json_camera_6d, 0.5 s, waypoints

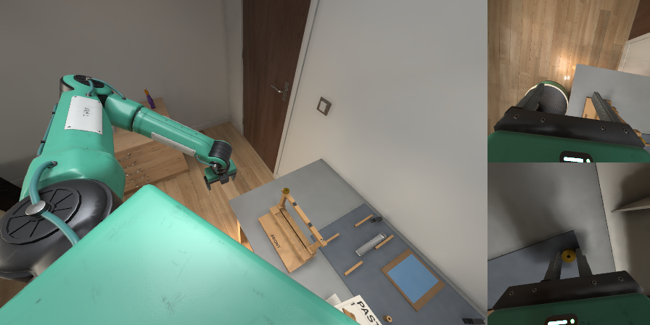R 597 705 592, 0 64 76, -95 23 -19, 28. L -95 83 741, -9 52 85, 89 -35 30, 97. Base. Head 32 50. Camera 934, 0 -64 -77
{"right": {"position": [0.597, 0.705, 0.592], "rotation": [0.298, 0.730, -0.615, -0.954, 0.229, -0.192], "gripper": 0.028}, "left": {"position": [-0.095, 0.083, 0.741], "rotation": [-0.450, -0.783, 0.429, 0.889, -0.346, 0.299], "gripper": 0.097}, "base": [0.000, 0.000, 0.000], "head": [0.562, 0.872]}

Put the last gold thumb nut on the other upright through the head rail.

{"right": {"position": [0.598, 0.700, 0.587], "rotation": [0.298, 0.730, -0.615, -0.954, 0.228, -0.193], "gripper": 0.000}, "left": {"position": [-0.095, 0.083, 0.741], "rotation": [-0.449, -0.784, 0.429, 0.889, -0.346, 0.299], "gripper": 0.097}, "base": [0.000, 0.000, 0.000], "head": [0.561, 0.872]}
